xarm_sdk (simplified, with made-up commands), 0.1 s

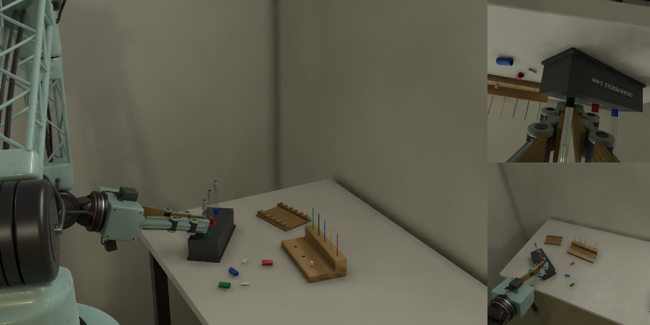R 574 -477 86, 0 -94 -34, 100 0 -1, 11. Base. Camera -929 69 895, 84 -38 -38, -42 -91 -3
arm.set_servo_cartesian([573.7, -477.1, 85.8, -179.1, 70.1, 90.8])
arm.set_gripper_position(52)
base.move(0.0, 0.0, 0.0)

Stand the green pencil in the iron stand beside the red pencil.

arm.set_servo_cartesian([573.8, -477.1, 85.9, -179.1, 70.1, 90.8])
arm.set_gripper_position(126)
base.move(0.0, 0.1, 0.0)
